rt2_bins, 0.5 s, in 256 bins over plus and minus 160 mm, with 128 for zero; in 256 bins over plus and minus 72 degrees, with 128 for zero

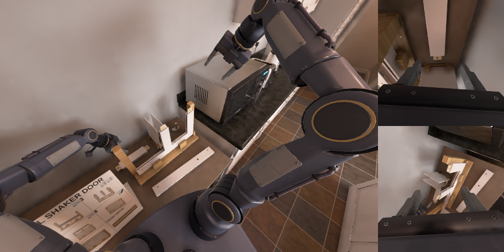R 430 -374 1365, 50 21 -84, -63 -58 -52, 80. L 591 119 943, 17 -38 -91, 97 21 10, 79. Base. Head -29 49. Camera 42 -38 1597, 58 -32 -75, -48 -88 0

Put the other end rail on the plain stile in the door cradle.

0 128 128 128 128 128 128 70 120 146 59 126 135 133 73 128 128 128 128 128
